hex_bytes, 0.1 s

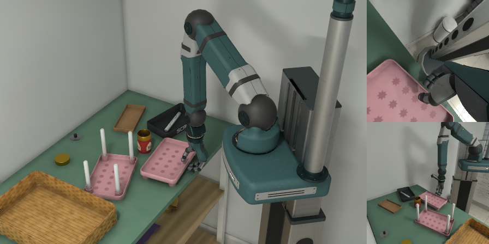R 21 1251 1553, -56 80 22, 75 60 -29, 22, tips 15 28 125, 21 65 126, 4 65 126. Base. Camera 1289, 0 56 83, 100 0 0

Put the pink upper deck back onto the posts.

804813817800800800C45800800800800800800800800800800800800
